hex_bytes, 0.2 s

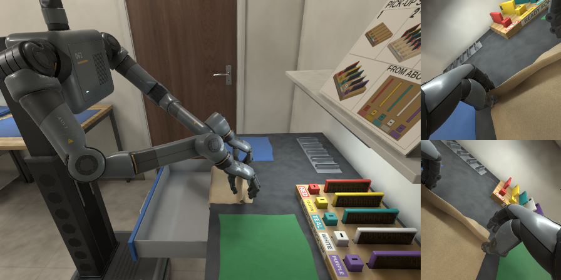R 89 533 654, 1 100 1, 100 -1 -5, 35, tips 17 21 124, 26 72 125, 6 72 125, -15 72 121. L 111 556 851, 0 100 -1, -100 0 4, 6, tips 17 -36 124, 25 -60 125, 6 -57 125, -13 -53 121. Base. Camera 1379, -2 45 89, 100 5 0

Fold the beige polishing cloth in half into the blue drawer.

800800800800800800A39800800800800800800800800800800800800800800800800800800FFF8007DD8007FD82A80180082680180281880A800800800
